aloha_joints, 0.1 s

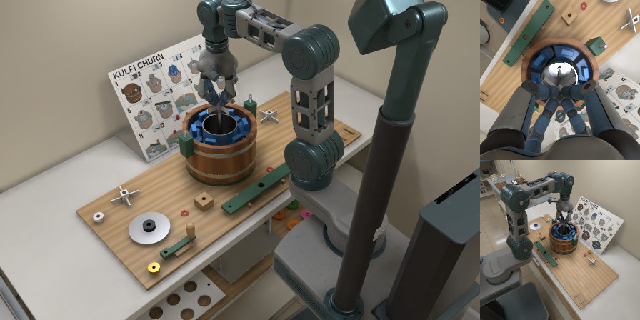R joints -2 -8 2 95 0 83 5, 554 65 253, 0 0 -100, 100 9 0, 13, tips 0 -16 156, 16 0 155, 0 16 156, -16 0 156. Torso joints 582. Base. Camera -372 686 1039, 59 -44 -68, -60 -80 0
[-0.035, -0.142, 0.030, 1.666, 0.001, 1.442, 0.082, 0.08, 0.000, -0.016, 0.156, 0.016, 0.000, 0.155, 0.000, 0.016, 0.156, -0.016, 0.000, 0.156, 0.582, 0.000, 0.000, 0.000]

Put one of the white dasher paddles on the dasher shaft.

[-0.035, -0.143, 0.031, 1.683, 0.000, 1.425, 0.083, 0.00, 0.000, 0.011, 0.138, -0.022, -0.001, 0.126, 0.000, -0.025, 0.123, 0.023, -0.001, 0.124, 0.582, 0.000, 0.000, 0.000]
